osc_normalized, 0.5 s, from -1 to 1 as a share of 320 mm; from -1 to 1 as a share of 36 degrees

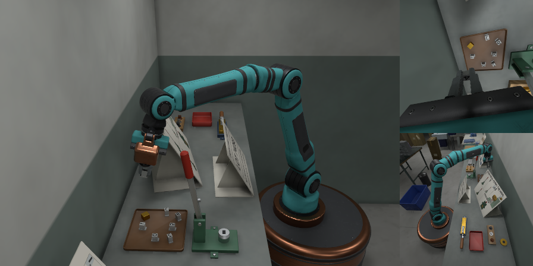R 756 457 210, 23 12 -97, -97 3 -22, 16. Base. Camera 599 1356 795, -2 -89 -45, -100 3 -1

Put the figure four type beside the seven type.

[-0.088, -0.247, 0.262, 0.383, -0.135, -0.651, 0.84, 0.000, 0.000, 0.000]
